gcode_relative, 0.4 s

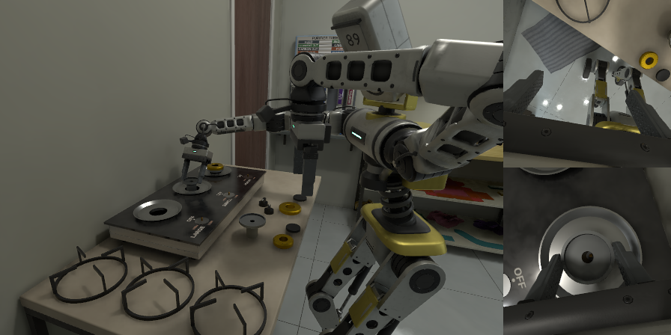R 653 -223 121, 20 43 -88, 91 -41 1, 66. L 308 260 315, 0 0 -100, 0 -100 0, 110. Base. Camera 407 796 517, 1 -95 -32, -100 -2 2

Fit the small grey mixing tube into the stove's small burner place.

T1 G91 G1 X-0.4 Y-0.3 Z-9.8 A0.0 B0.0 C0.0 S57.0
